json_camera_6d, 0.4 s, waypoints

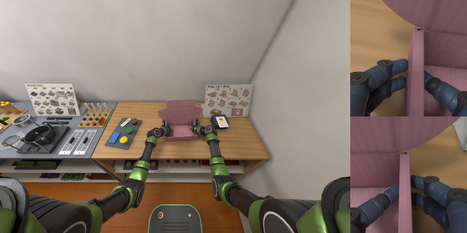R 168 71 1015, -1 -21 98, 99 -14 -1, 6, tips 0 -16 145, 12 8 146, -12 6 145. L -78 90 1003, -4 -11 99, 100 -7 3, 5, tips 0 14 143, 12 -8 145, -12 -8 145. Base. Head 0 48. Camera 839, 0 -67 -74
{"right": {"position": [0.168, 0.071, 1.015], "rotation": [-0.139, -0.968, -0.208, 0.990, -0.139, -0.015], "gripper": 0.006, "thumb": [0.000, -0.016, 0.145], "index": [0.012, 0.008, 0.146], "middle": [-0.012, 0.006, 0.145]}, "left": {"position": [-0.078, 0.090, 1.003], "rotation": [-0.061, -0.992, -0.111, 0.997, -0.065, 0.035], "gripper": 0.005, "thumb": [0.000, 0.014, 0.143], "index": [0.012, -0.008, 0.145], "middle": [-0.012, -0.008, 0.145]}, "base": [0.000, 0.000, 0.000], "head": [0.001, 0.837]}

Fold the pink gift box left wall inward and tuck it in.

{"right": {"position": [0.163, 0.085, 1.026], "rotation": [-0.112, -0.955, -0.275, 0.993, -0.114, -0.009], "gripper": 0.000, "thumb": [0.000, -0.012, 0.143], "index": [0.012, 0.004, 0.145], "middle": [-0.012, 0.004, 0.145]}, "left": {"position": [-0.076, 0.098, 1.014], "rotation": [0.020, -0.971, -0.236, 0.995, -0.005, 0.105], "gripper": 0.000, "thumb": [0.000, 0.013, 0.143], "index": [0.012, -0.005, 0.144], "middle": [-0.012, -0.003, 0.143]}, "base": [0.000, 0.000, 0.000], "head": [0.003, 0.838]}
